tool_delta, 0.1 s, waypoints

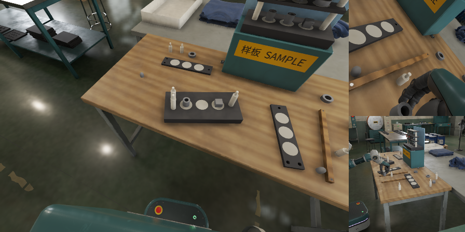R 579 436 86, -1 100 -2, -9 2 100, 19, tips 15 27 124, 23 63 125, 6 61 125, -10 40 59, -21 39 53. Base. Camera 505, 0 83 55, 100 0 0

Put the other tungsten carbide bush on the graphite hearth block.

R501500492500499500485t501515496i499494498m499494497r500501499l500500499 B500500500
